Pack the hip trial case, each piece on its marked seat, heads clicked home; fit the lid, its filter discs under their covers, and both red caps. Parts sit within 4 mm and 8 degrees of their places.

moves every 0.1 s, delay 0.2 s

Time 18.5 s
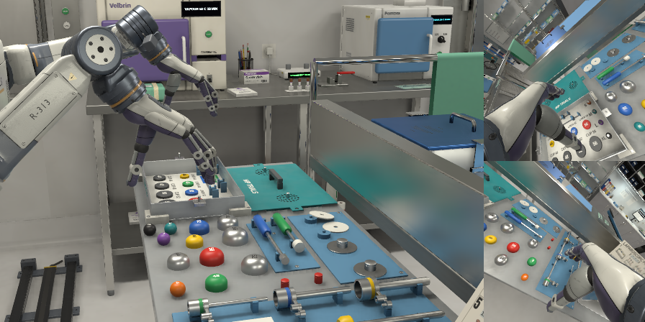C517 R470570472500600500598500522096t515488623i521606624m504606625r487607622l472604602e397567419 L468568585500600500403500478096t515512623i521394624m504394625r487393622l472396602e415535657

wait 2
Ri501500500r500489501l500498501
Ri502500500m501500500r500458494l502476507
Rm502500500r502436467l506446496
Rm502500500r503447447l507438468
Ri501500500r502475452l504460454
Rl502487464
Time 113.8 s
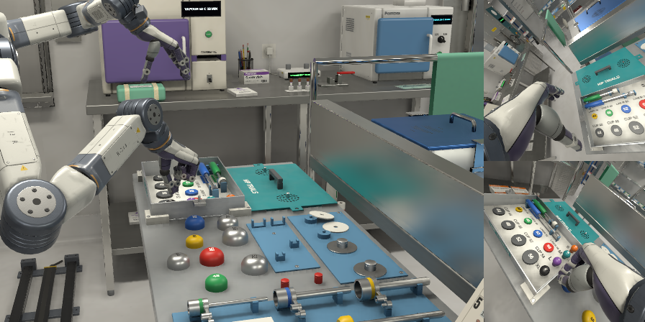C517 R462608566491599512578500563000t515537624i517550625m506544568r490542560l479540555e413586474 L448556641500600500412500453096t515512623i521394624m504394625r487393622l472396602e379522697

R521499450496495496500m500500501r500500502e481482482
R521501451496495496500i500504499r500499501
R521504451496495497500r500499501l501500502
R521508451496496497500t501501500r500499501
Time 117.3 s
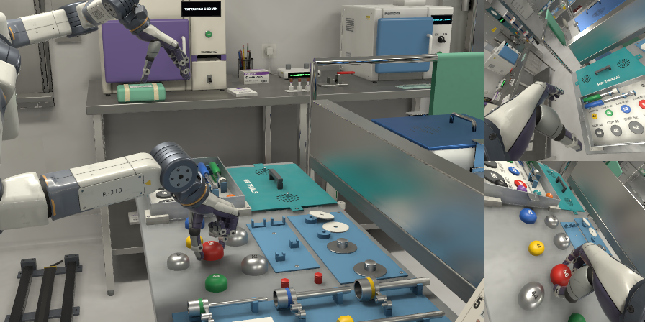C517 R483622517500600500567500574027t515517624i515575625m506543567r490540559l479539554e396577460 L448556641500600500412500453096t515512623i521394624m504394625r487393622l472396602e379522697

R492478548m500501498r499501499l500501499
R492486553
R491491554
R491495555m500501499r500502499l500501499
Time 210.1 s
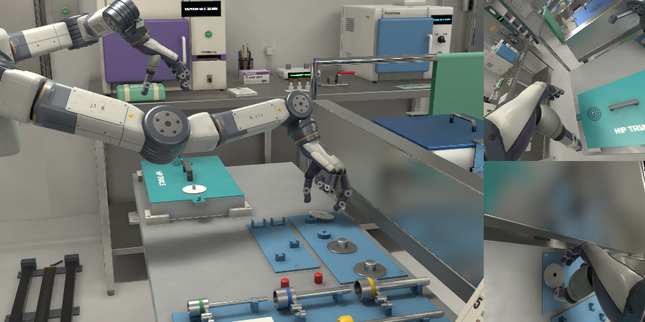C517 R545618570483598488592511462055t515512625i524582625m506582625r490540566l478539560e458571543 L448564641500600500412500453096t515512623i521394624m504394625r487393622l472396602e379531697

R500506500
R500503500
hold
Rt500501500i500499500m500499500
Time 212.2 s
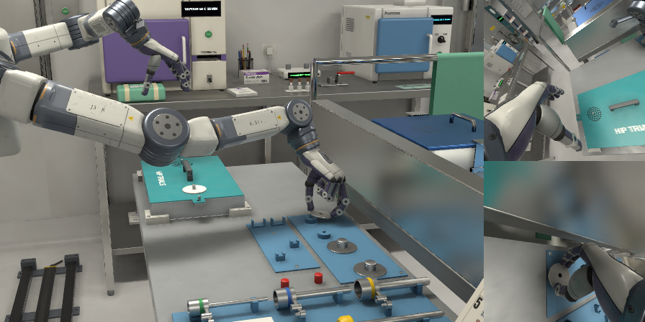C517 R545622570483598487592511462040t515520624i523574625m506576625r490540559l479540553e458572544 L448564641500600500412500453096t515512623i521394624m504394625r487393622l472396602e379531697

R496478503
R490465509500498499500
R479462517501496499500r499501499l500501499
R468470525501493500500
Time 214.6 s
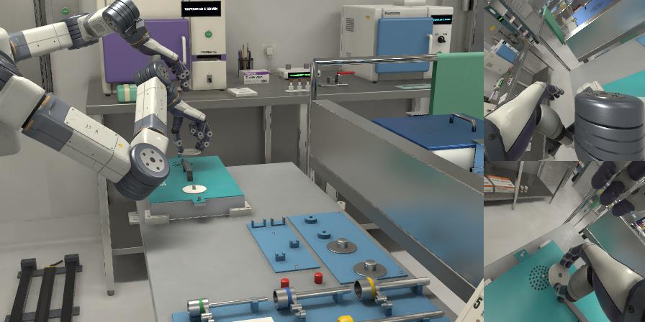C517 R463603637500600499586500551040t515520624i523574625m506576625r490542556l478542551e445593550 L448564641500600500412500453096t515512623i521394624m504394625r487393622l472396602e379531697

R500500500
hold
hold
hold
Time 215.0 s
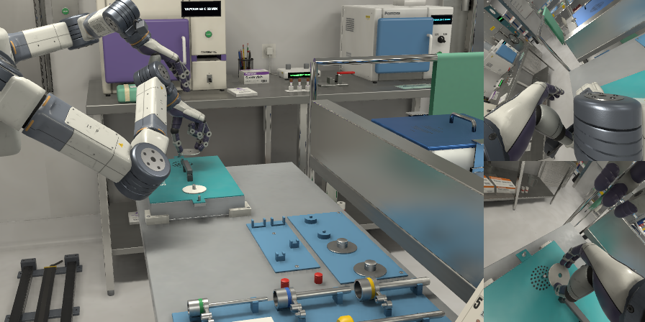C517 R463603637500600499586501551040t515520624i523574625m506576625r490542556l478542551e445593550 L448564641500600500412500453096t515512623i521394624m504394625r487393622l472396602e379531697

R500500500
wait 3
R500501500 L500498500
Re499497497 L500495500e500494500
Re498494496 L500491500e500490500
Re497492495 L500487500e500487500
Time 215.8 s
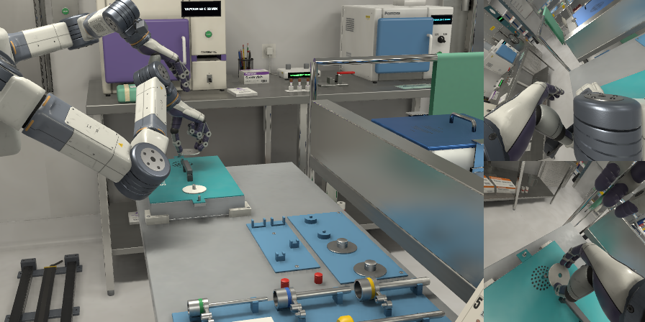C517 R463603637500600499586501551040t515520624i523574625m506576625r490542556l478542551e445593550 L448564641500600500412500453096t515512623i521394624m504394625r487393622l472396602e379531697

Re496492495 L500485500e500485500
R500501500e495490494 L500483500e500482500
Re494488494 L500481500e500480500
Re494487493 L500480500e500480500
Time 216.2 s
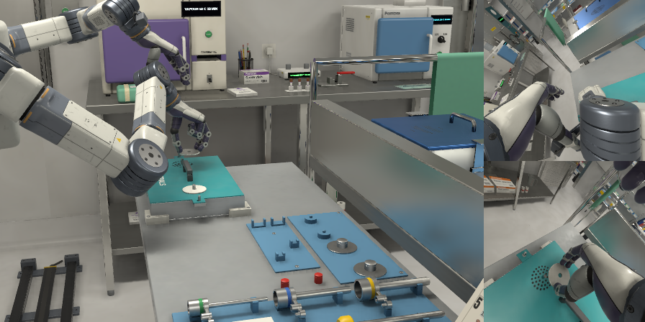C517 R463603637500600499586501551040t515520624i523574625m506576625r490542556l478542551e444590549 L448559641500600500412500453096t515512623i521394624m504394625r487393622l472396602e379525697

Re495486494 L500479500e500479500
Re495487494 L500479500e500479500
R500500500e495487495 L500480500e500480500
Re495488495 L500482500e500482500
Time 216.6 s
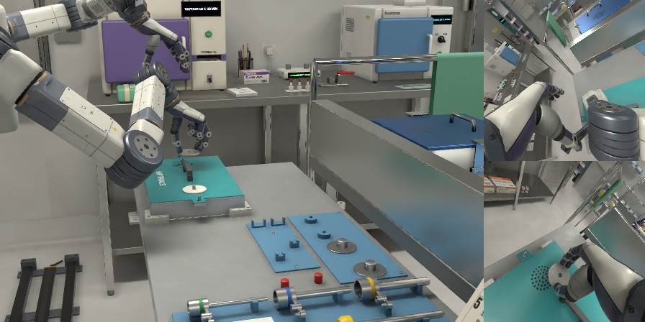C517 R463603637500600499586501551040t515520624i523574625m506576625r490542556l478542551e442584546 L448550641500600500412500453096t515512623i521394624m504394625r487393622l472396602e379517697

Re495489496 L500484500e500484500
R500499500e496491497 L500486500e500486500
Re497493498 L500489500e500489500
L500493500e500493500
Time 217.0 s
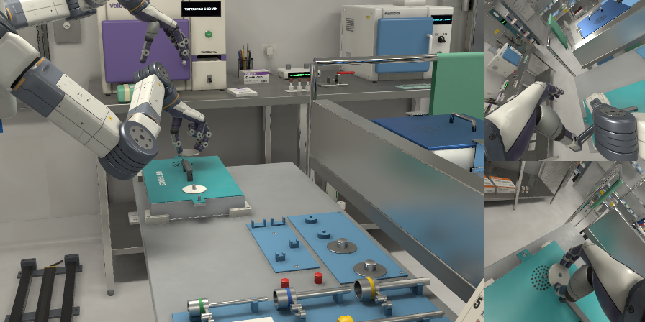C517 R463603637500600499586501551040t515520624i523574625m506576625r490542556l478542551e440579544 L448543641500600500412500453096t515512623i521394624m504394625r487393622l472396602e379509697

hold
hold
hold
hold
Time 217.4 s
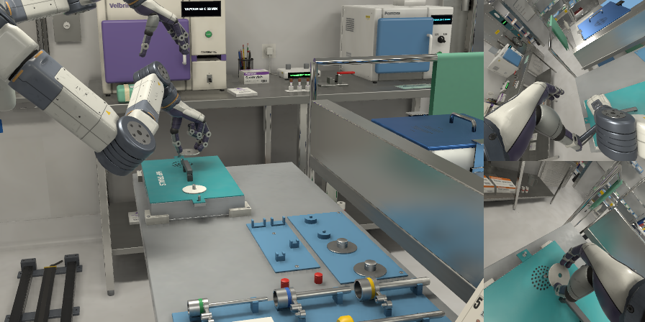C517 R463603637500600499586501551040t515520624i523574625m506576625r490542556l478542551e439577544 L448540641500600500412500453096t515512623i521394624m504394625r487393622l472396602e379506697

R490505508501498500500
R482510515501497500500
R485511512500497500500
R494507505
R499504501
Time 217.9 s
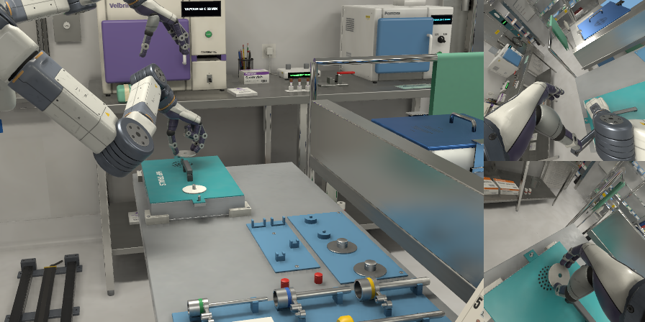C517 R459605640500600500585500553040t515520624i523574625m506576625r490542556l478542551e437578546 L449539641500600500412500453096t515512623i521394624m504394625r487393622l472396602e379506697

R500501500501500500500
hold
hold
hold
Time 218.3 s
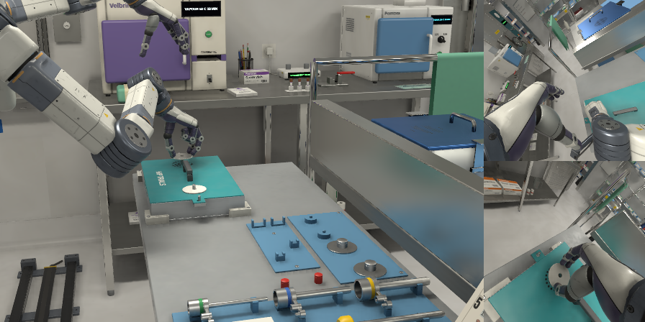C517 R458607641500600500584500554040t515520624i523574625m506576625r490542556l478542551e436579546 L449539641500600500412500453096t515512623i521394624m504394625r487393622l472396602e379506697

hold
hold
R501499499
hold
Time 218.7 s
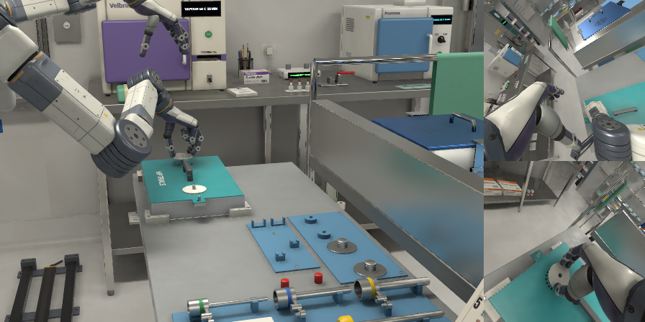C517 R458607641500600500584500554040t515520624i523574625m506576625r490542556l478542551e436579546 L448539641500600500412500453096t515512623i521394624m504394625r487393622l472396602e379506697

hold
hold
R500501499500500499500
R500502499500500498500
R500503499
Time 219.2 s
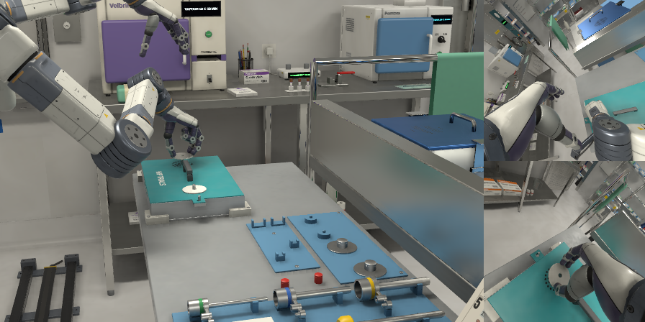C517 R458607641500600500584500554040t515520624i523574625m506576625r490542556l478542551e436579546 L448539641500600500412500453096t515512623i521394624m504394625r487393622l472396602e379506697

R500504499
R500507500
R500509500
R500509500
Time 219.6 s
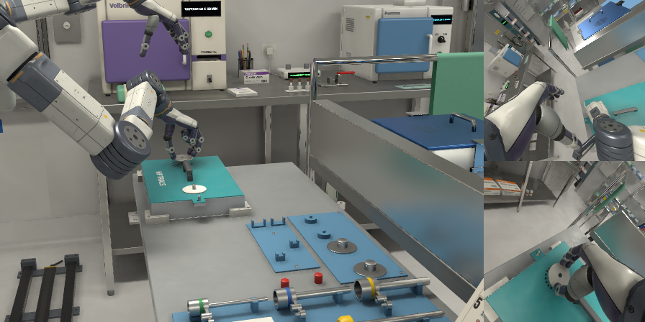C517 R458609641502600500584499554040t515520624i523574625m506576625r490542556l478542551e436579545 L448539641500600500412500453096t515512623i521394624m504394625r487393622l472396602e379506697

R500508500r500501500
R500505500t500502500i500501500m500499499r500500502l500499501
Rt500496501i501505501m500503500r500499506l501498505
Rt500492501i501508501m500506500r500497506l501497506
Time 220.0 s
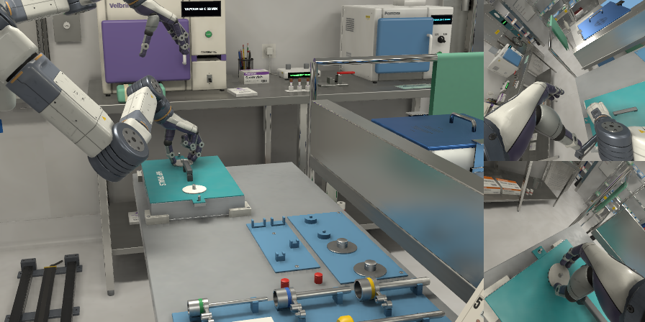C517 R458612641501600500584499554040t515520624i523574625m506576625r490542556l478542551e435580545 L448539641500600500412500453096t515512623i521394624m504394625r487393622l472396602e379506697

Rt500491500i500508500m500506500r500498507l501499505
Rt500492500
Rt500496500r500501503l500500502
Rt500499500r500500502l500500502
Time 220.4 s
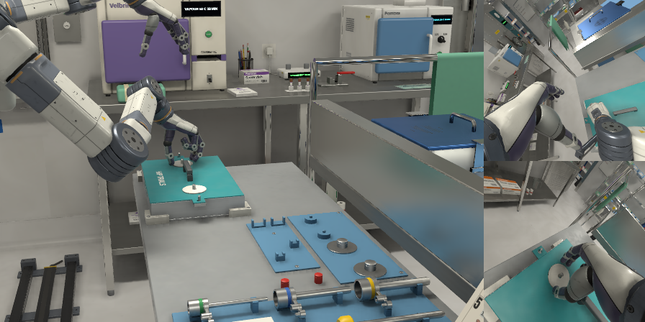C517 R458612641501600500584499554054t515513625i524581626m506581625r490540563l479539557e435581545 L448539641500600500412500453096t515512623i521394624m504394625r487393622l472396602e379506697

Rt500501500
Rr500500501l500500502
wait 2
R503488496
R508476491t500506500i500494500m500494500
R518473478500501500500t500512500i500488500m500488500e515488483
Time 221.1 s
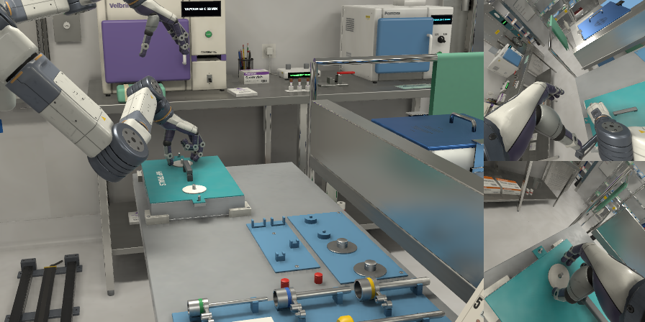C517 R458612641501600500584499554056t515511624i523583625m506582625r490540566l478539560e435581545 L448539641500600500412500453096t515512623i521394624m504394625r487393622l472396602e379506697

R527479466500501500500t500512500i500488500m500488500
R534486459500501500500t500501500i501500500m500499500
R535494457500501500500t500505499i500498500m500498500r500500498l501500498
R534498457500502500500t500500499r500500499l501500500
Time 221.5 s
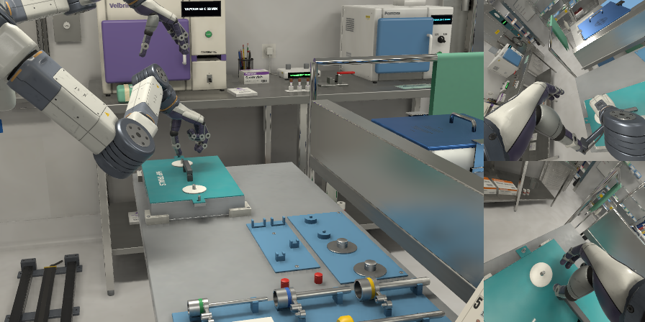C517 R465603632502600501585498553037t515520625i523573625m506572625r490540566l478539560e440577538 L448539641500600500412500453096t515512623i521394624m504394625r487393622l472396602e379506697

R535499456500502501500t500506499i500495499m500495499r500500499l501500499
R536499456500502501500t500502500i500497500m500497500r500500501l500500501e504487462
R535500457500502500500t500502500i500499500m500499500e503486464
R535501456500503500500t500500501i500499501e501486466
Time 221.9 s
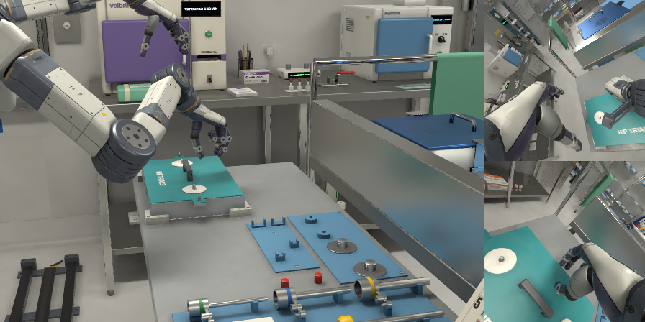C517 R480601614501600501586498551032t515523624i523571625m506570625r490540565l479539559e442573521 L448539641500600500412500453096t515512623i521394624m504394625r487393622l472396602e379506697

R534501457500503500500t500502500i500499500m500498500
R536500456t500499500i500501500m500501500
R536500456500502500500t499500500i500499500m500500501
R535500456500503500500t500499500m500501500
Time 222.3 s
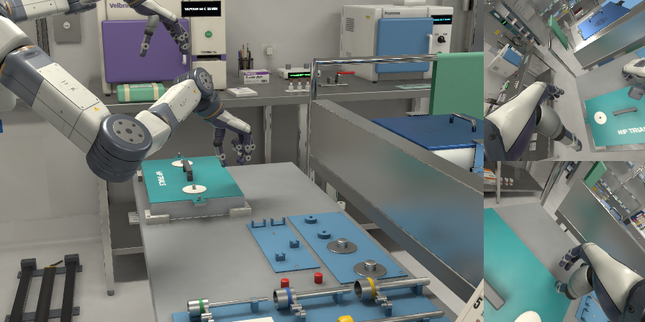C517 R495601596501600501588499548029t515525624i524569625m506569625r490540566l479539560e443568507 L449539641500600500412500453096t515512623i521394624m504394625r487393622l472396602e379506697

R534500457500503500500i500499500
R535500456499502500500
R536500456499502500500
R536499456500503500500
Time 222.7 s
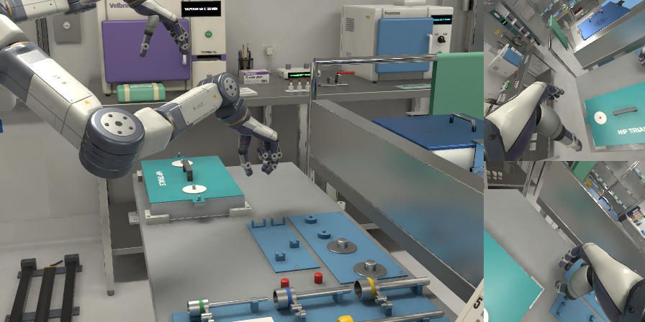C517 R510601578501600501589499545029t515525624i524568625m506569625r490540566l479539560e442562497 L448539641500600500412500453096t515512623i521394624m504394625r487393622l472396602e379506697

R535500456
R535500457500502500500
R535500457500502500500
R535501458500502500500
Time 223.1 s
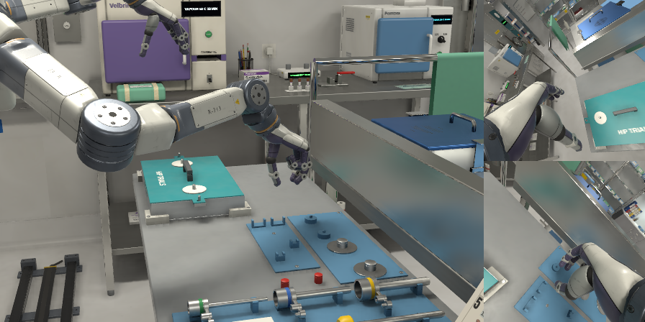C517 R525601559500600500591500542029t515525624i524569625m506569625r490540566l479539560e442558492 L448539641500600500412500453096t515512623i521394624m504394625r487393622l472396602e379506697

R535505457500502500500
R532514460
R529523465500501499500
R520530476499501499500
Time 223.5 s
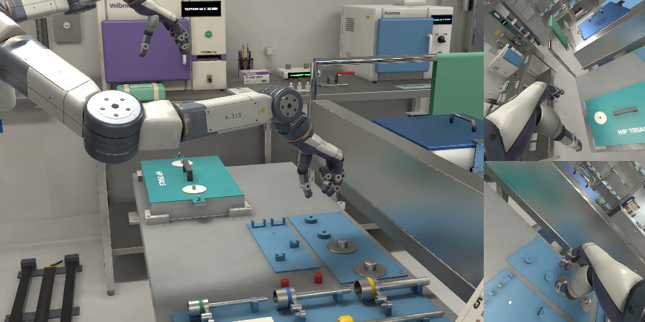C517 R540602541499600500592500540029t515525624i524569625m506569625r490540566l479539560e445554493 L448539641500600500412500453096t515512623i521394624m504394625r487393622l472396602e379506697

R511532487
R504523495
R501512499
hold
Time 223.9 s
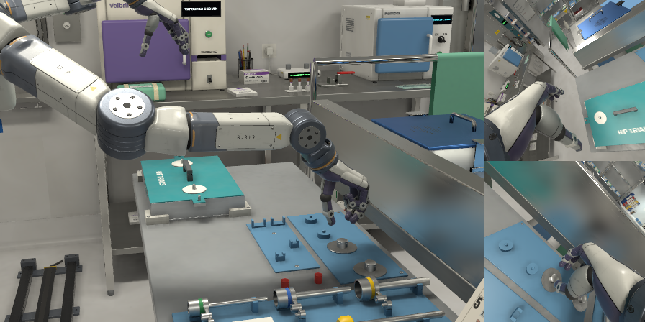C517 R549613530500600500592500539029t515525624i524569625m506569625r490540566l479539560e449555501 L449539641500600500412500453096t515512623i521394624m504394625r487393622l472396602e379506697

R499502500
hold
L500500500
R500501500
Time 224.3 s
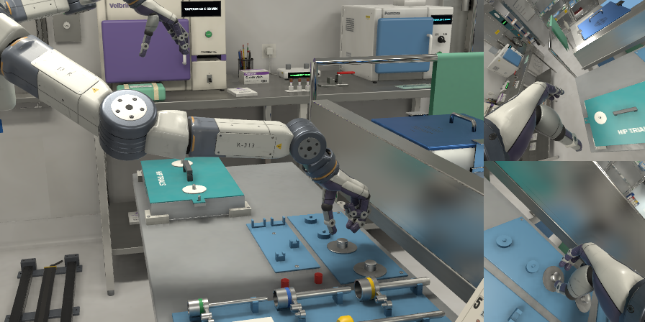C517 R549616530500600500592500539029t515525624i524569625m506569625r490540566l479539560e449556503 L448539641500600500412500453096t515512623i521394624m504394625r487393622l472396602e379506697

R500506500
R499512500
R500514500
R500513500t500504500i500495500m500496500
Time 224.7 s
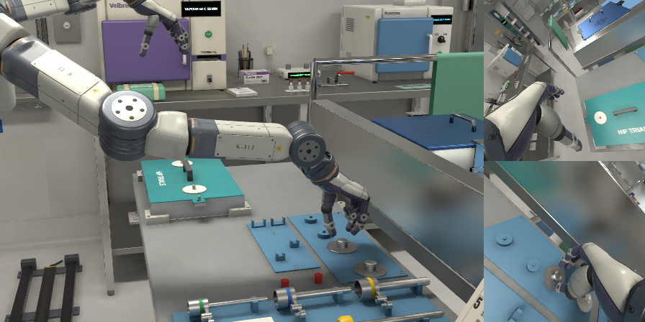C517 R549618530500600500592500539029t515525624i524569625m506569625r490540566l479539560e449557503 L448539641500600500412500453096t515512623i521394624m504394625r487393622l472396602e379506697

R500509500
R500505500i500495500m500496500
R500502500t500504500i500495500m500495500
Ri500495500
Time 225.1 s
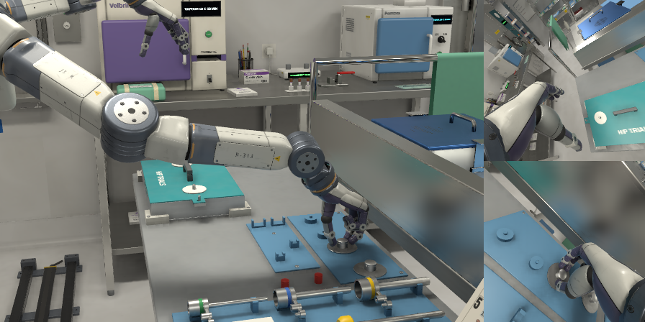C517 R549623530500600500592500539022t515528624i524564625m506566625r490540566l479539560e449558505 L448539641500600500412500453096t515512623i521394624m504394625r487393622l472396602e379506697

Rt500503500i500495500m500495500
Rt500499500m500501500
Rt500506499i499498499m500498499r500500499l500500499
Rt501513497i499495498m500495498r500500497l500500497
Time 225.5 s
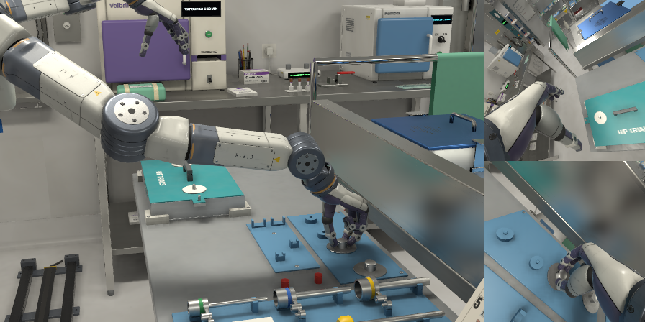C517 R549623530500600500592500539017t515529624i524560626m506562626r490540566l479539560e449558506 L448539641500600500412500453096t515512623i521394624m504394625r487393622l472396602e379506697

Rt501511497i499497498m500495498l501500497
R500498500t501507498m500497499r500500497
R500495500t501508497i499496498m500496498r500500497l501501497
R500487500t501510497i499495499m500495498
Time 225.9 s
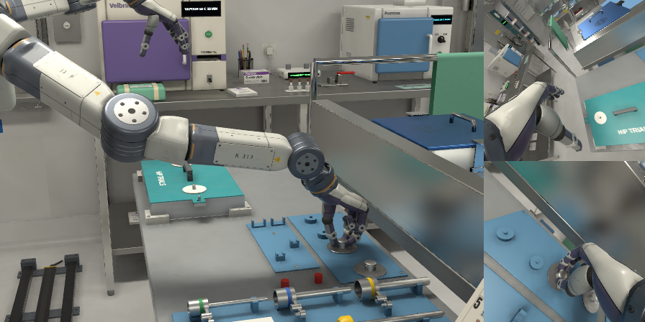C517 R549623530500600500592500539015t515531624i524560625m506562625r490540563l479539557e449558506 L448539641500600500412500453096t515512623i521394624m504394625r487393622l472396602e379506697

R499478501r500500497e499492486
R495463506t501511497r500500497l500500498
R488455514i499495498m500494498l500500498
R479459526t501512497i499494498r500501497l500500498
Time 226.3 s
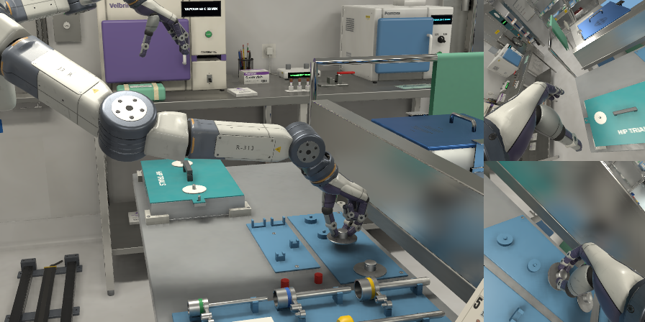C517 R549616530500600500592500539015t515531624i523560625m506562625r490540560l479540554e448557502 L449540641500600500412500453096t515512623i521394624m504394625r487393622l472396602e379506697

R471471536t501513496i499493498m499493497l500501498
R466484542t501515496i499493498m499492497
R465493544r500501499
R465499545t502516495i499492497m500492497l500501499
